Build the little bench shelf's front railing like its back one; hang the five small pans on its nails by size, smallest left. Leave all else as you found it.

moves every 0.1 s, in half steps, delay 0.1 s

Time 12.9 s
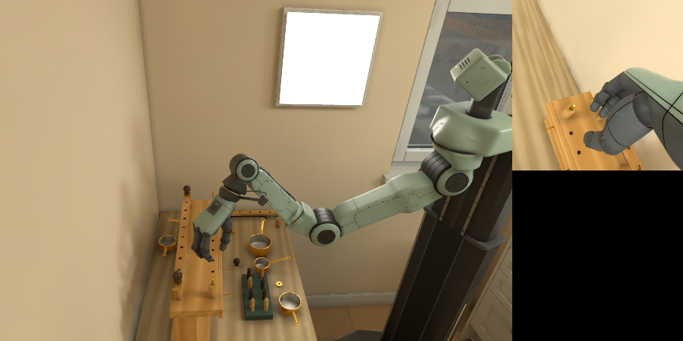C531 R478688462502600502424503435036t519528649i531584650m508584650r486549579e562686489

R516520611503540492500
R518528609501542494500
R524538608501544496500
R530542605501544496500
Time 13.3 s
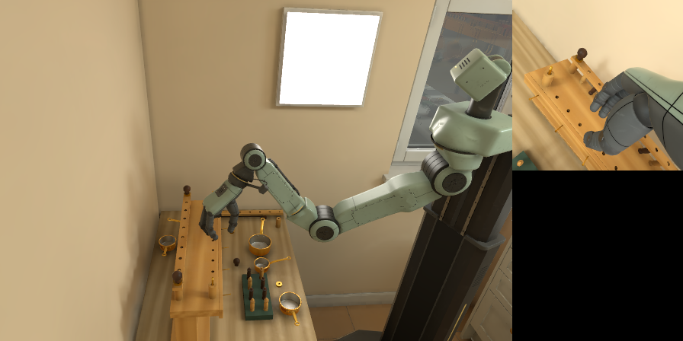C531 R481691483507600501409507458036t519528649i531584650m508584650r486549579e565692499

R535546600501546496500
R539548596502548498500
R544552593502550498500
R546556591502550500500
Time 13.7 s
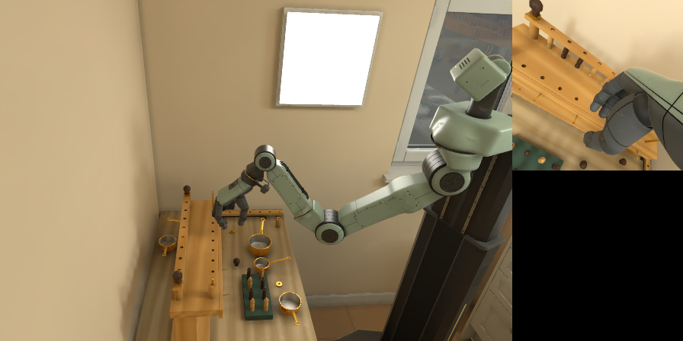C531 R490702509510600497401509497036t519528649i531584650m508584650r486549579e574702507

R548558589500552502500
R550560588500554502500
R550560588502554504500
R548560589503552506500
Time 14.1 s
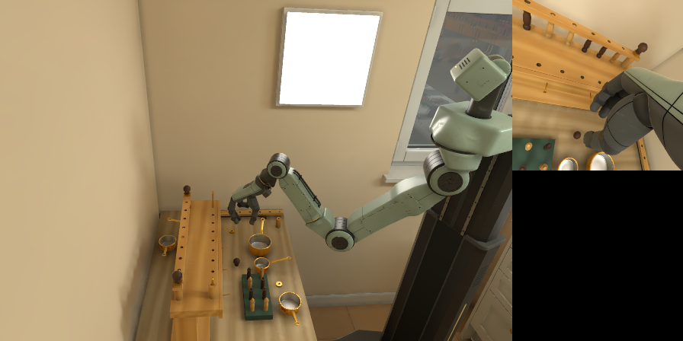C531 R499712526507600493405509531036t519528649i531584650m508584650r486549579e587713511

R544560589505550505500
R538558592504548503500
R534556594504544503500
R535556596504542501500
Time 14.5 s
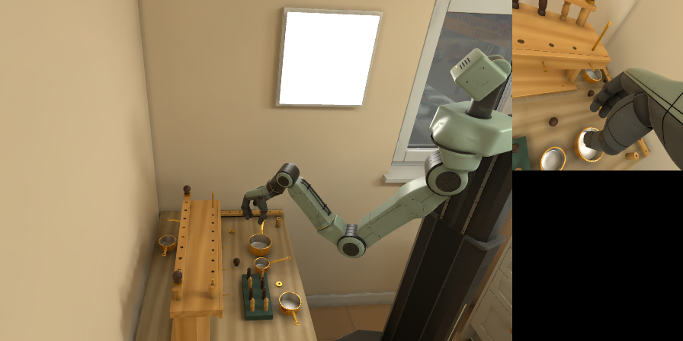C531 R510727549500600493428504569036t519528649i531584650m508584650r486549579e599721513

R535556596504538501500
R534554594504536501500
R538554594504534499500
R542556593506532497500
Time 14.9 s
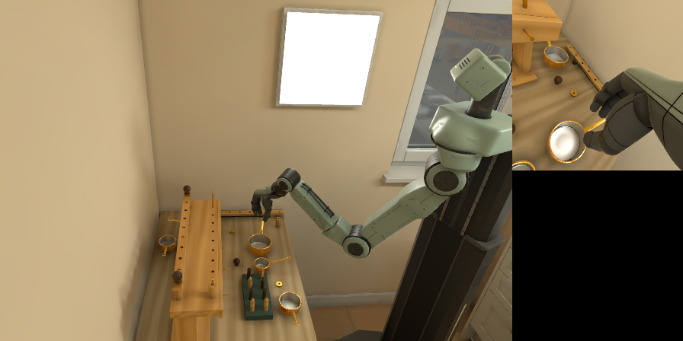C531 R516737568497600495448502586036t519528649i531584650m508584650r486549579e605724516

R544556591506530497500
R548554589504528498500
R551554584504526498500
R555554580504524498500
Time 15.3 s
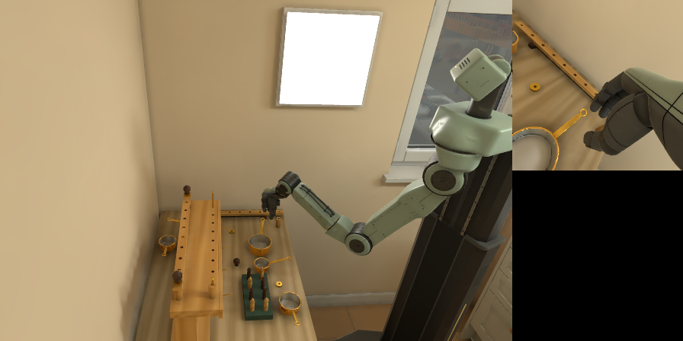C531 R528751591498600498473501596036t519528649i531584650m508584650r486549579e609724521

R549550566502520498500
R541544551502516498500
R524540529502508498500
R507536509
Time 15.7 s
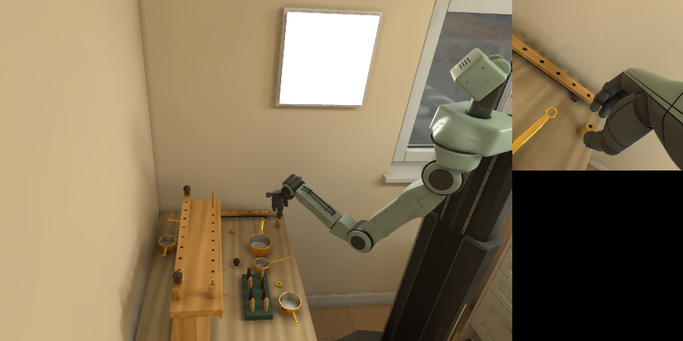C531 R538761606499600499489501599036t519528649i531584650m508584650r486549579e612725525

R500522500
hold
hold
hold
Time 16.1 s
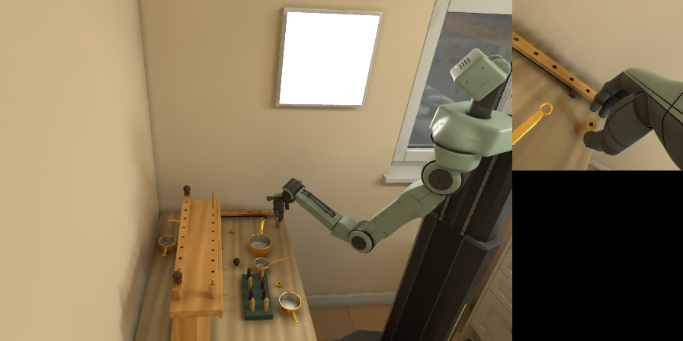C531 R539766607500600500490500599036t519528649i531584650m508584650r486549579e613725524

R500516500
R500532500500502500500t500503500i500498500m500498500
R500536500t500506500i500495500m500494500
R500530500t500506500i500495500
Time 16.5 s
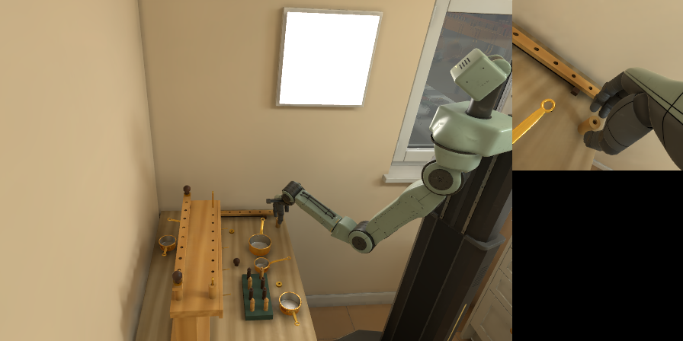C531 R539771607500600500490500600033t519530649i531583650m508583650r486549579e613725524

R500518500t500505500i500494500m500494500
Rt500505500i500495500m500495500
Rt501508498i499496499m500496498r500500499
Rt500501500i500498500m500498500r500500501
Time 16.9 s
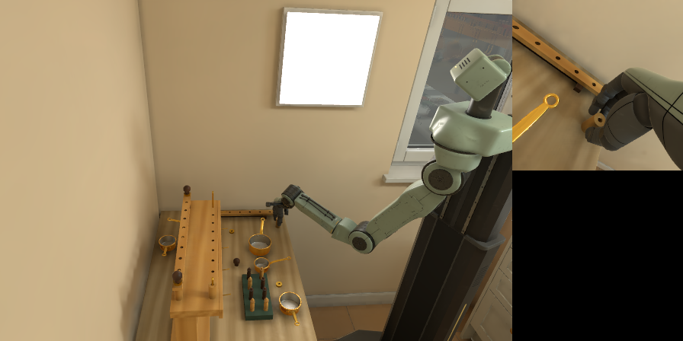C531 R539774607500600500490500600021t519536649i531576650m508576650r486549579e614725524

Rt500501500i500499500m500498500
Rt500505499i500497499m500495499r500500498
Rt501511497i499495499m499494498r500500496
Rt500508498i499497499m499496498
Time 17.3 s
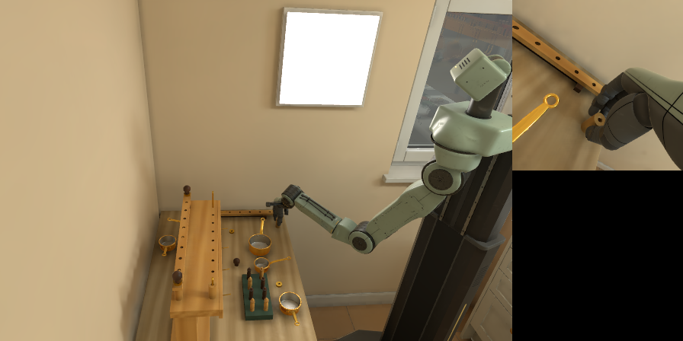C531 R539774607500600500490500600017t520538649i531574650m508574650r486549579e614725524

Rt500506499r500500496
Rt500504499i500498500m500497499
R500496500t500503499i500499500m501498499r500500497
R500480500t500502499r500501498
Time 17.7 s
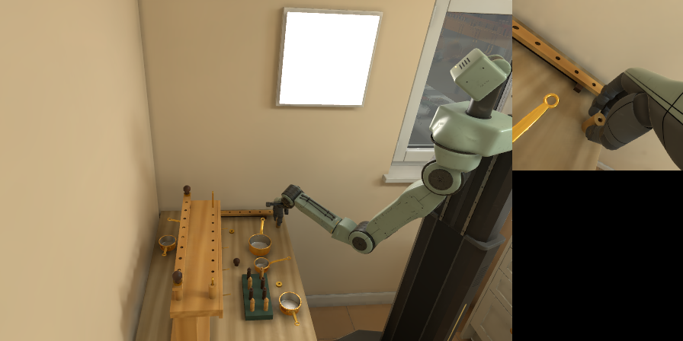C531 R539774607500600500490500600016t520538649i530573650m508574650r486549574e614725524

R498460498502498500500i500500499m500499500r500501500
R481446492502494500500t500502500r500500502
R460436487502490500500r500500503
R441424479504488498500t500505499i500498500m500496499r500500501
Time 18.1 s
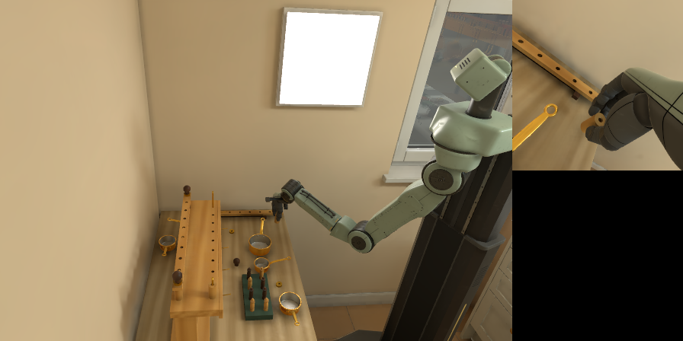C531 R537765606499600501487499599017t520537649i531574649m508575650r487549574e613725524

R430414473504484498500r500501498
R429408467501482494500m500497499
R433406464497482490500t499503499i500499500m500498499
R435402466490480487500t499502499r500499501
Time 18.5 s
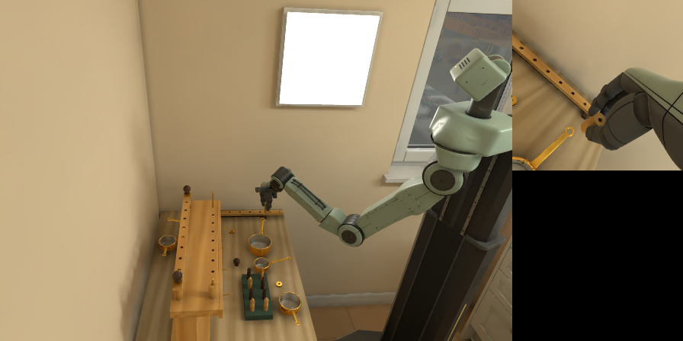C531 R524748601502600503477497597016t520538649i531573650m508574650r486550573e602719526

R438402470486478484500i499500500
R433406468484476486500t500502500r500499502
R427412463487474492500t500502500i500501500r500500502
R424418455492474497500i501500500
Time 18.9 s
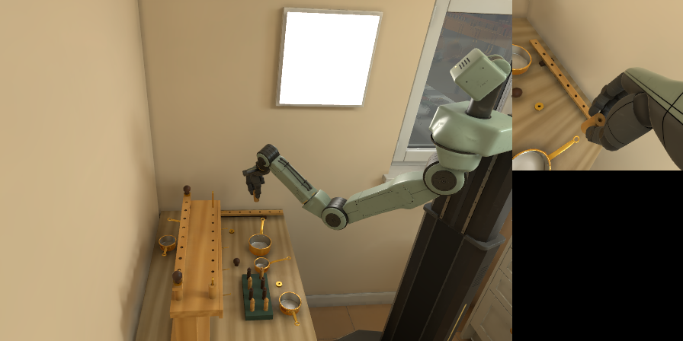C531 R507725592513599495459510591017t519537649i530573650m508574650r487549574e585705531

R423422450494476503500m500499499
R424426445497476506500r500500501
R424428441501476508500
R427430437501478510500t500501500r500500501
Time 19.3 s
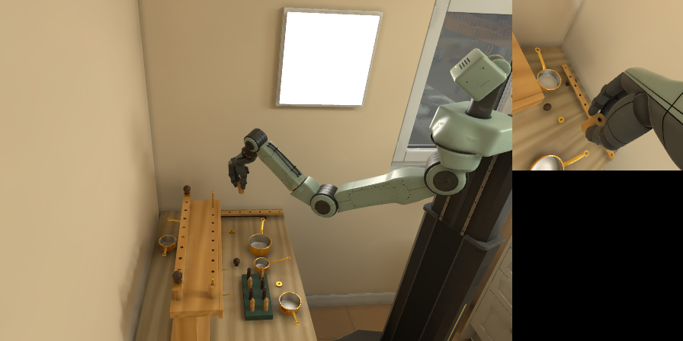C531 R490708581513599494442512581017t519537649i531574650m508575650r486549576e573691531

R431432432502478512500r500500501
R434434428504478512500
R436436428504480514500r500500501
R445446435504482512500
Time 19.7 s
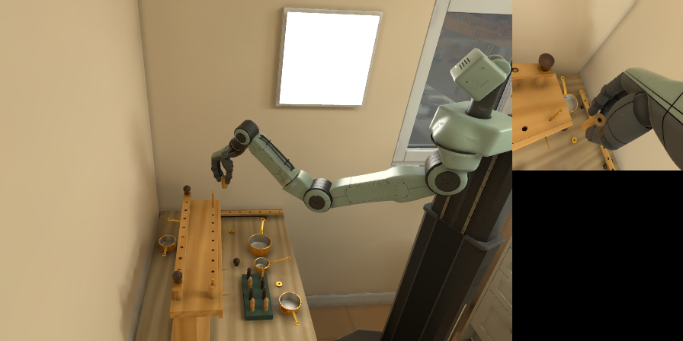C531 R474693566506600498429506570018t519537649i531574650m508575650r486549577e565681526

R459464445501486510500m500499500
R476494467501492506500
R493520489
R500520500r500499501
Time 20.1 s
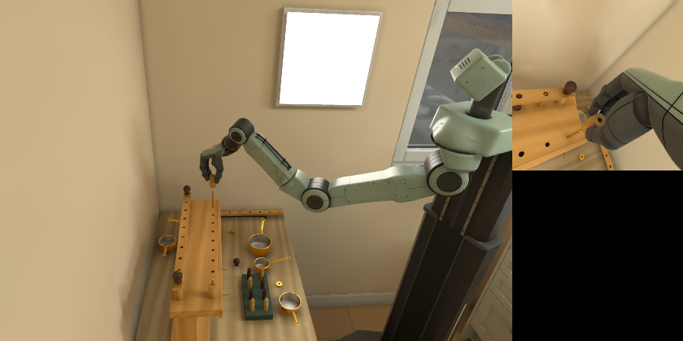C531 R466688556501600500423500564018t519537649i531574650m508575650r486549578e561677521

R500508502498500502500
hold
hold
R502508500498500500500
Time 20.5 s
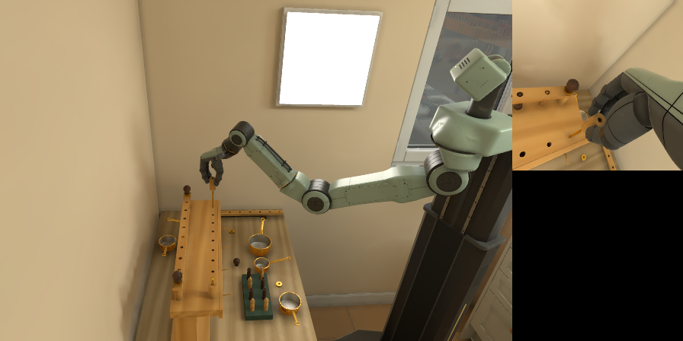C531 R466690556500600500423500564018t519537649i531574650m508575650r486548578e562679520

R502522500
R502530500498500500500
R502536500t501501499
R500546500
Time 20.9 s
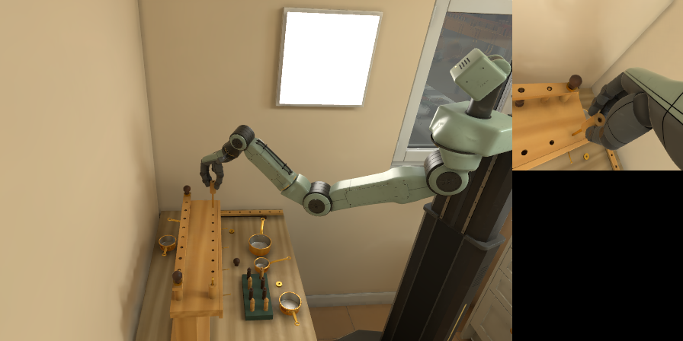C531 R467695556500600498423501564018t519537649i531574650m508575650r486548578e563682521

R500554498
R500558498t500503500m500498500
R500552500t500507499i499498500m500496499r500501498
R500542500t500508498i499497499r500500496
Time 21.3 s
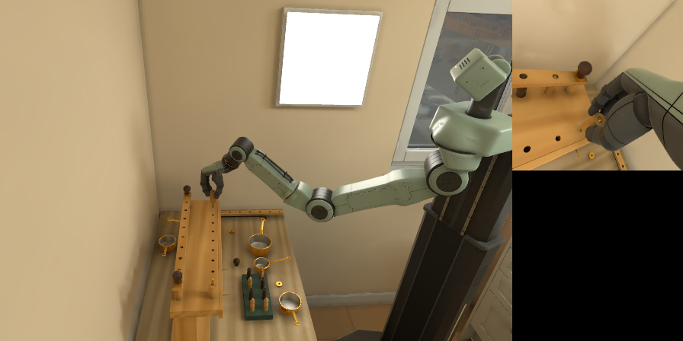C531 R466705556500600498423501564018t520537648i531574650m508575650r486548578e566687520

R502528500t500506498
R502514500t500504499i500498499r500500497
Rt500503500i500499500m499497499r500501498
Rt500502500r500501499
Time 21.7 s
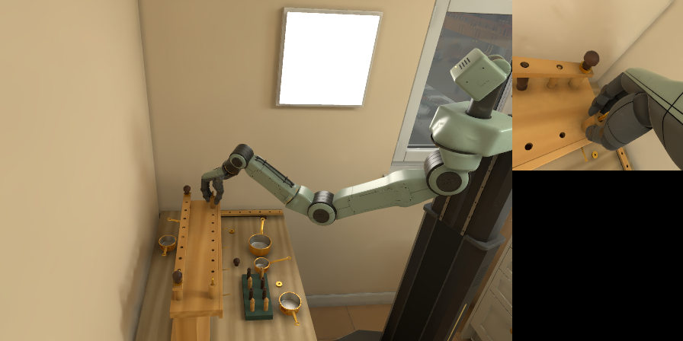C531 R467712556500600498423501564016t520538648i531573650m509574650r486549574e568690519

Rm500498499r500500501
Rt500502500i500499500
Rt500501500i500500499m500499500r500500501
R500498500t500500499i500501500m499500500r500500499
Rt500499500m500501500
Rt500499500i500501500m500501500
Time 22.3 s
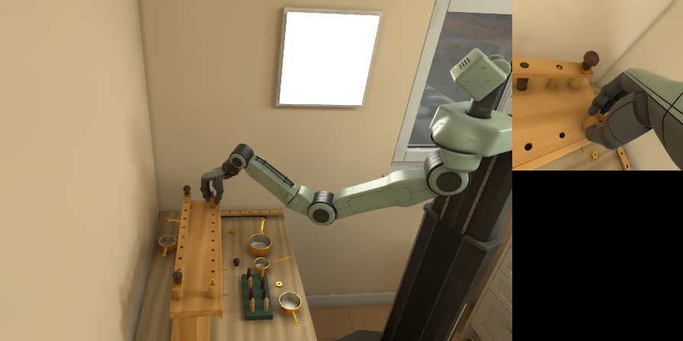C531 R467712556500600498423501564018t520537649i531574650m508575651r486549574e568690519

Rt500499500i500501500m500502500
Rt500497500i500503500m500503500
Rt500494500i500507500m500506500r500500502
Rt500493500i500508500m500507499r500500504
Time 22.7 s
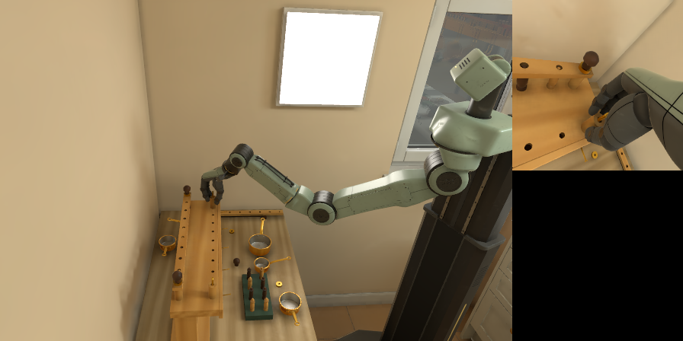C531 R467711556500600498423501564021t520535649i531576650m508577650r486549573e568690519

Rr500500505
hold
R500498500r500500502
R500484498
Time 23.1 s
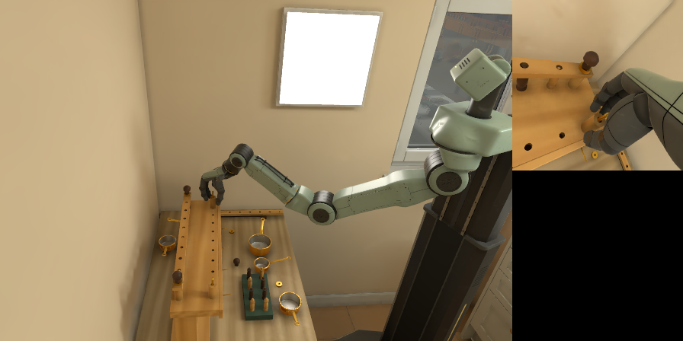C531 R467711556500600498423501564035t520529649i531583650m508584650r486549578e568690519

R500466498t500503500i500499500r500500501
R502448498502496502500i500497500m500496500
R503440496504492503500t500507499m500498500
R512438482509478505500t500501500i499500500m500500501
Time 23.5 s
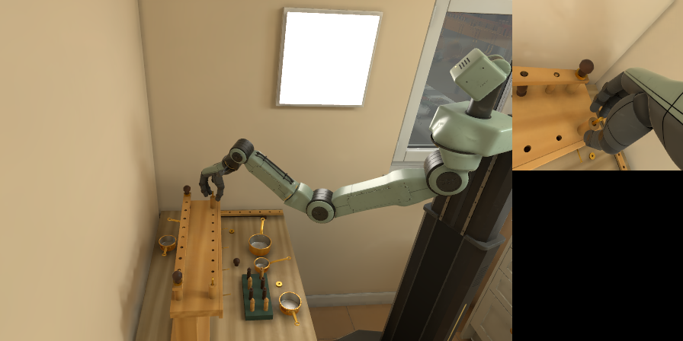C531 R466705556499600499422500563033t520531649i531582650m508583650r486549579e566688520

R522442465515464506500i499500500m501500500
R537464445517454504500i500499500m500498500
R551490427516448500500m500498500
R558516416511446494500
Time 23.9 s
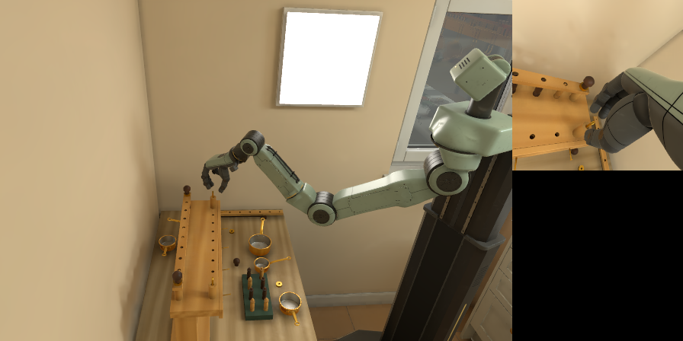C531 R471693549494599508409491541030t520532649i530581650m508581650r486549580e569692518

R559536410507448491500
R557548410504450487500
R555556412502452486500
R551560413498454488500
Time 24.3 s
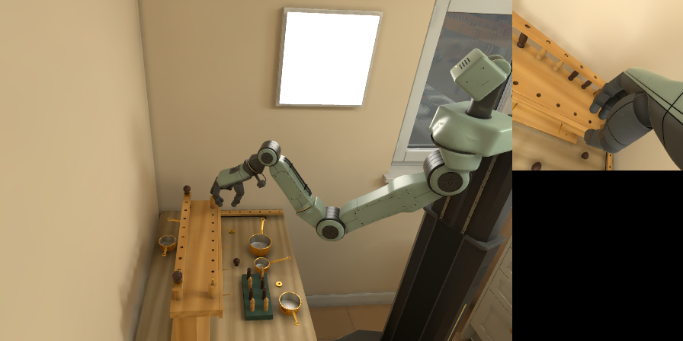C531 R484699530494599514400494502029t520532649i531580650m508580650r486549580e577704512

R549562413498454488500
R549564415496454488500
R547566415494454489500
R546570417495456491500
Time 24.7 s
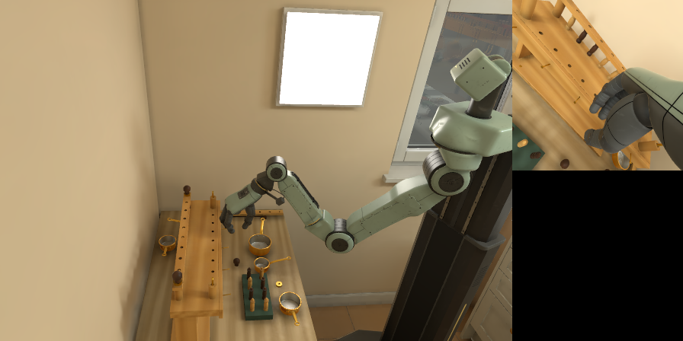C531 R495712511497599512405502468029t520532649i531580650m508580650r486549580e585713507

R544574420493458491500
R540578420491458493500
R537582425489462495500
R532588433489468495500
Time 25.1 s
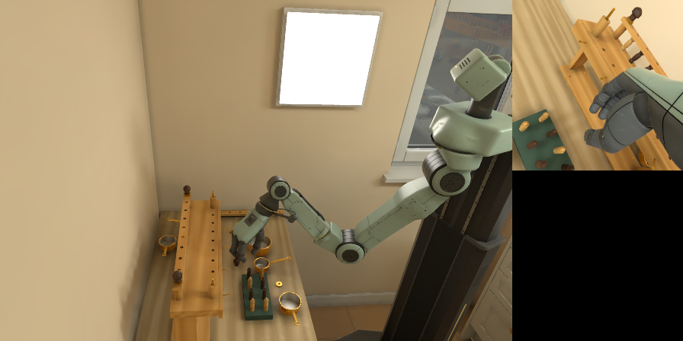C531 R504728493499600508421505439029t520532649i531580650m508580650r486549580e594720502

R523594445490474497500
R515590462492482499500
R509580479494490501500
R503562492
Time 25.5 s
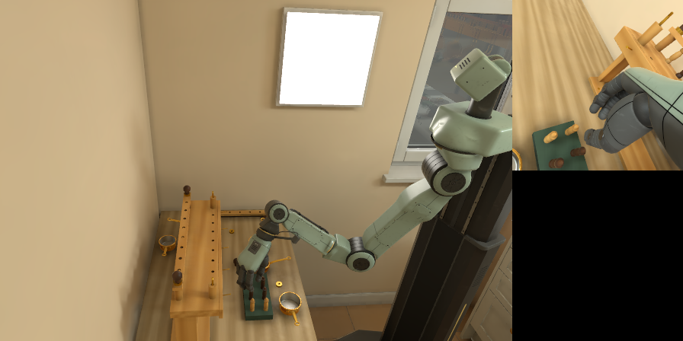C531 R510747480500600502435502424029t520532649i531580650m508580650r486549580e603725499

R502544498
R500524500
hold
hold
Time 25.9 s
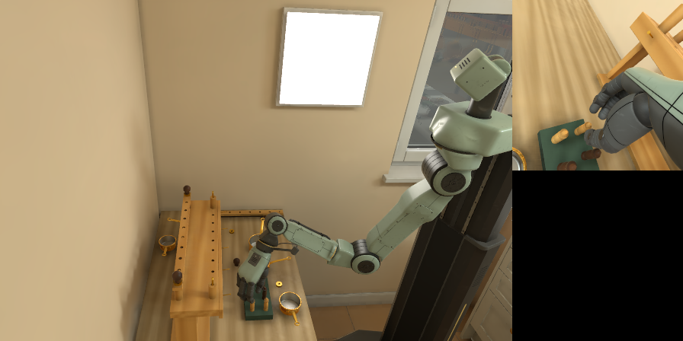C531 R510757479500600500437500423029t520532649i531580650m508580650r486549580e606727499

hold
R500514500
R500528500
R500536500
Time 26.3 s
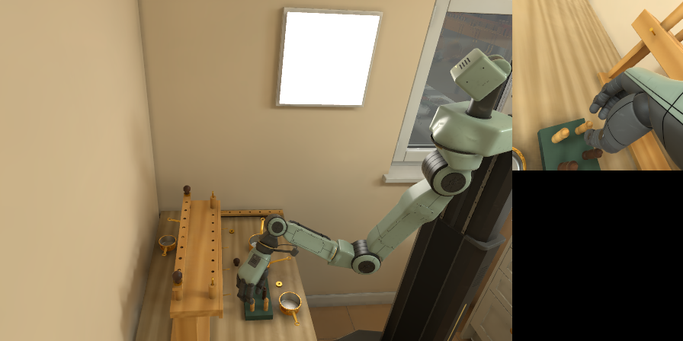C531 R510759479500600500436500423029t520532649i531580650m508580650r486549580e607727499

R500536500t500502500i500499500m500498500
R502532502500498500500t500506500i500495500m500494500
R500524500t500509500i500492500m500491500
R500514500t500510500i500490500m500494500
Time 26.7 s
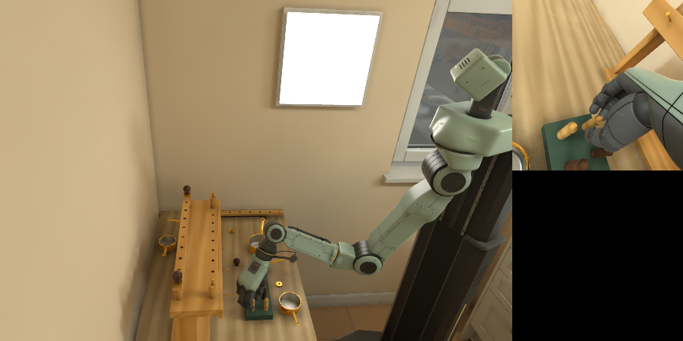C531 R510767479500600500437500422022t520536649i531577650m508576650r486549580e609728499

Rt500505500i500495500m500494500
Ri500498500m500499500
Rt500507498i499497499m500495498r500500499
Rt501516494i499493497m499492496r500500496
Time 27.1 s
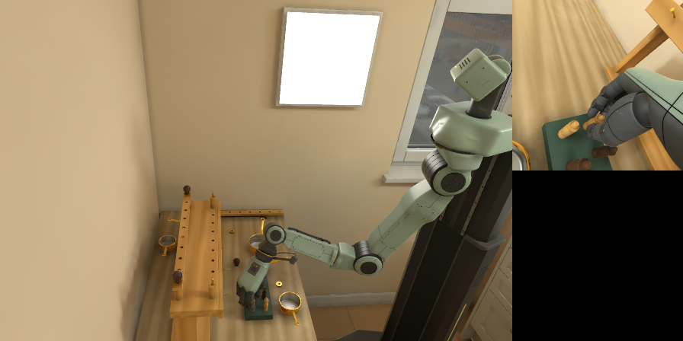C531 R510768479500600500437500422009t520542649i531570650m508571650r486549580e609728498

hold
Ri499493498m500492497r500500496
Rt501513495m500491496r500500497
Rt501514495i498493498r500500497
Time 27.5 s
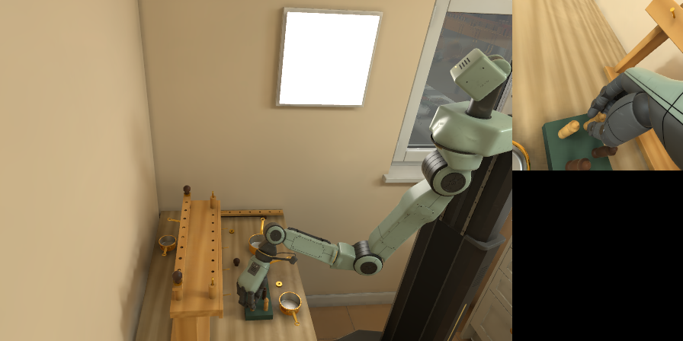C531 R510768479500600500437500422005t520545648i531568649m508570650r486549575e609728498

Rr500501497
R500496500r500501497
R500482500t500513496i499494498m500492497r500501497
R500462500
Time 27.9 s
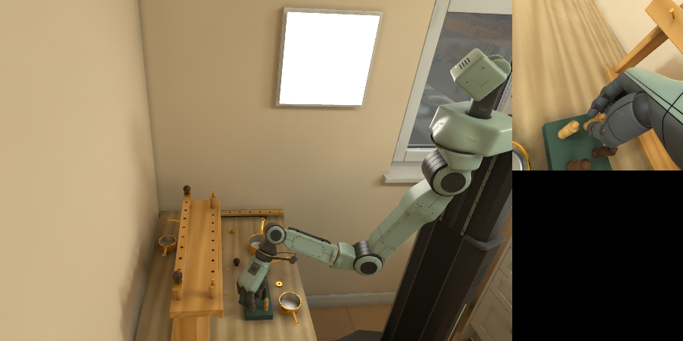C531 R510768479500600500437500422005t520545648i530568649m508570650r486550571e609728498

R500440498r500501497
R499424496t500512496i499495498
R496406488502496502500t500513496r500501498
R495394478504494503500t500514495i499494498
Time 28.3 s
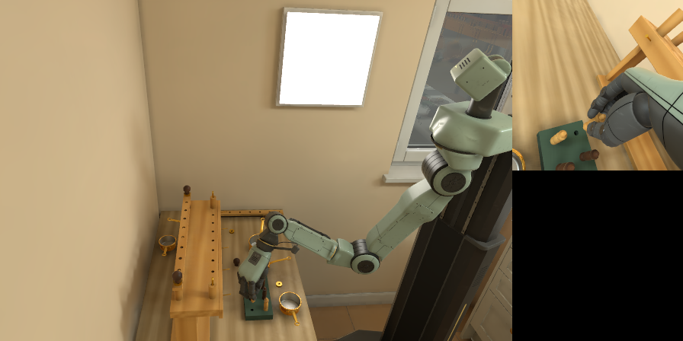C531 R510753479499600500437500422005t520545648i531568649m508570650r486551568e606727499

R486390472505496505500t500515495m499491496
R478392469505496507500
R472392467503498508500
R463394466501502508500
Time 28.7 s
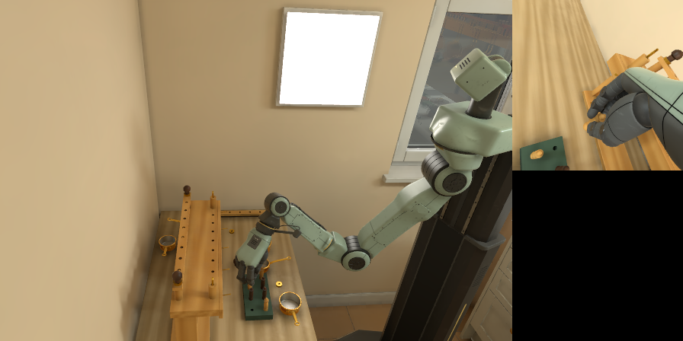C531 R507732473495600504440500420005t520545648i531568649m508570650r486551567e596721496

R456398469499510506500
R450400470497516504500
R442406469496526501500
R433420466494538497500
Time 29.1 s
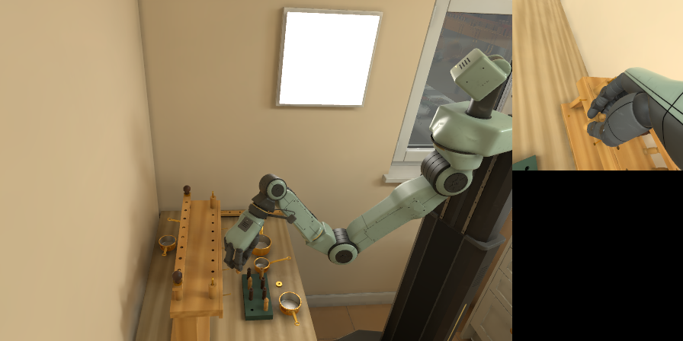C531 R496706466490599504433496426004t520545648i531568649m508570650r486551567e582711493

R429452467491546493500t500513496
R432486471493550491500
R444522475495544493500
R461544483497534494500
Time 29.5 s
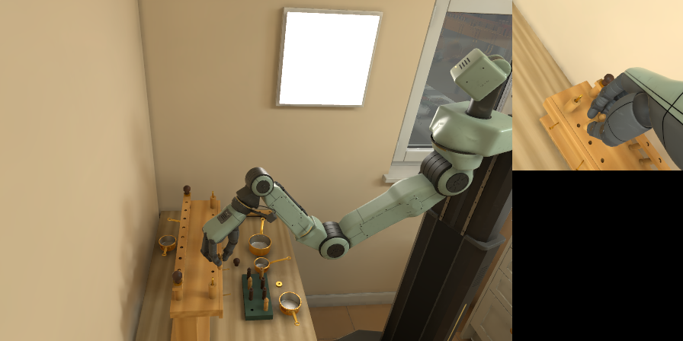C531 R482697459497600501414498450005t520545648i531568649m508569650r486551567e571698486

R481548490500520498500i499495498m500492496
R494540499t500512496
R500524502
hold
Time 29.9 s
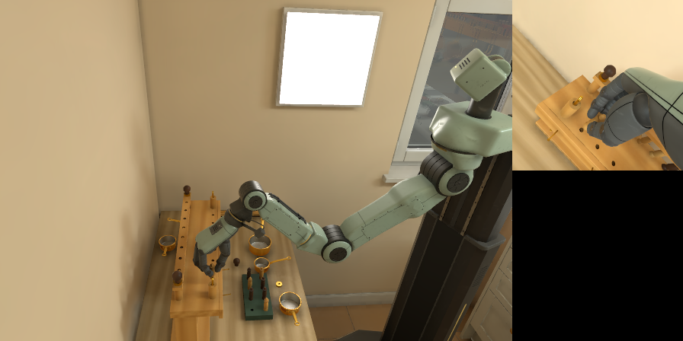C531 R477707457500600500406500465005t520545648i531568649m508569650r486551567e572699483

hold
hold
R502512500499500504500
R504520499499500508500
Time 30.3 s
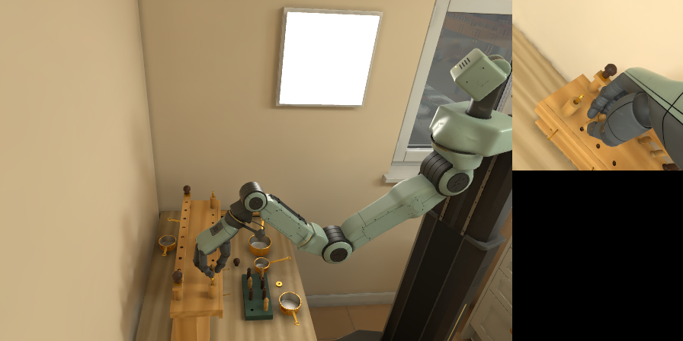C531 R477707457500600500406500465005t520545648i531568649m508569650r486551567e572700483

R504522499
R502520500
R500518500
R500518500500500500500
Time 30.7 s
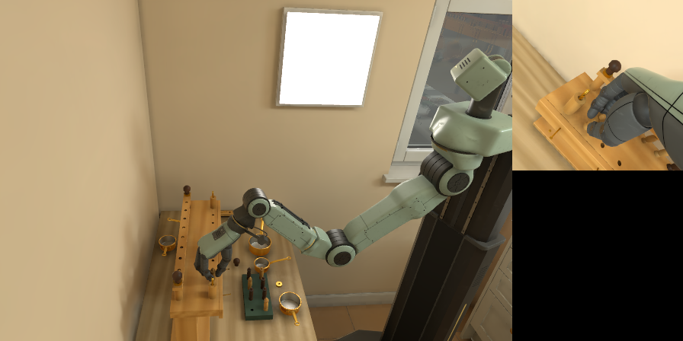C531 R477711457496600500407496465005t520545648i531568649m508569649r486551567e576704483

R500516500t500513495
hold
Rt500515495i498494498m499491496
Rt500517494m499490496
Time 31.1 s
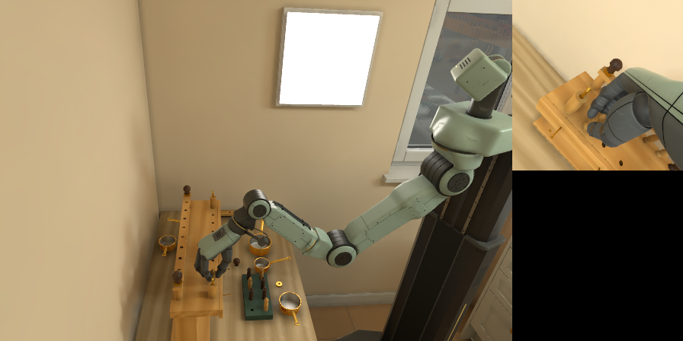C531 R477712457495600500407495465004t520545648i531568649m508569649r486551567e577705483

Rt500513496i499495498m500492497
R500508500t500504499i500498499m500497499
R500504500t500499500i501500500m501500500
R498502500503500490500i500501500m500501500
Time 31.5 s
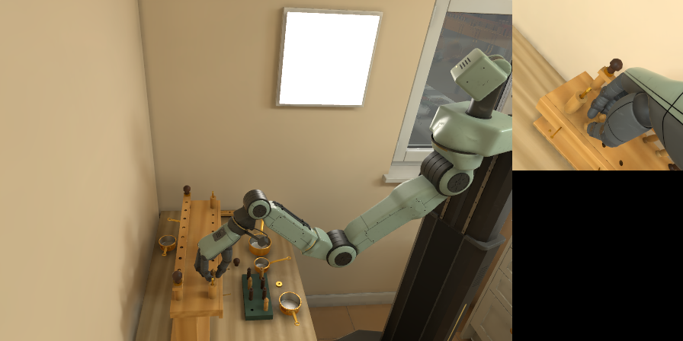C531 R477712457495600500407495465005t520544648i531568649m508569649r486551567e577705483

R496498499506500481500t500499500i500501500m500501500
R496484499505500479500i500501500m500501500
R496472499506500481500t500498500i500503500m500503500
R498476498505500489500t500497499i500503500m500503499
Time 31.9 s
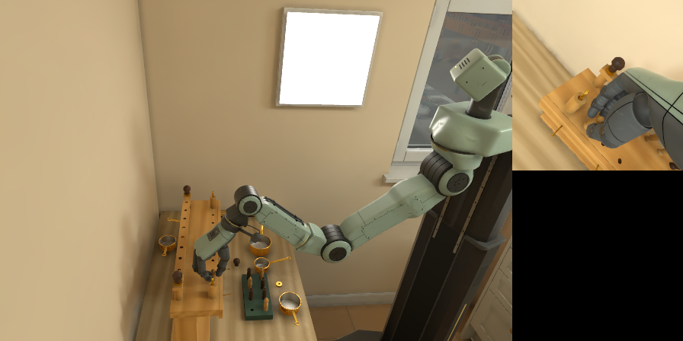C531 R477710457508600503407509465010t520542648i531570649m508572650r486551567e571699482

hold
Rt500499500m500501500r500499501
Rt500499501i500502501m500501501r500498506
R500498500t500499501i500501501m500500501r500497513
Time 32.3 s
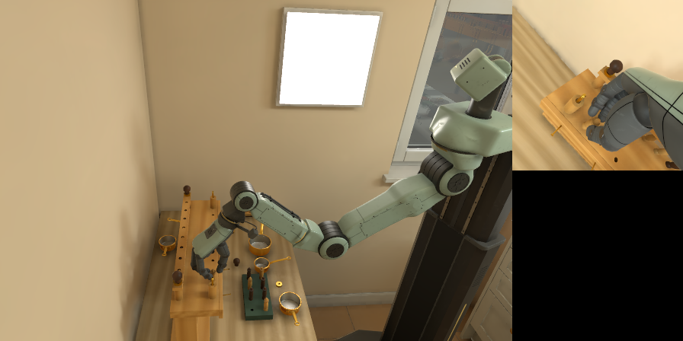C531 R477708457511599505407512465015t520539648i531572649m508574649r486551568e568694481

R500484500t500502501i499497501m500496501r500498511
R500470500t500504500i499495500m500495500
R500474500t500505500i500495500m500494500
R500486500t500503499i500498499m500498499
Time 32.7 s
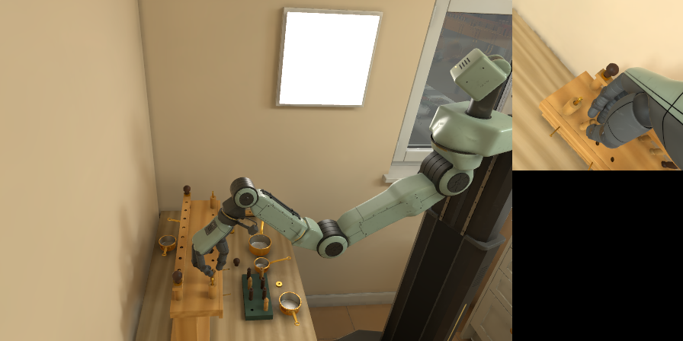C531 R477704457511599505407512465009t520541649i530570650m508571650r487548580e567693481

Rt501511497i499494498m500495498r500501498
Rt500501500i500499500m500499500r500501500
R500502500t500503499i500498499m500498499r500500499
R500504500t501509497i499495498m500495498r500500497
